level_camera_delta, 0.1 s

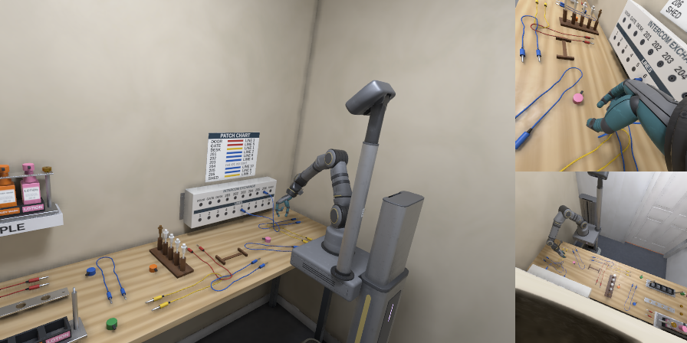R 209 636 1488, 13 95 -28, -99 14 3, 16, tips 13 20 105, 12 59 105, 6 37 62. Base. Camera 777, 3 26 96, 99 -11 0

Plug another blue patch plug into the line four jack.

R505510480498459495499t500500500i500500500m500500500
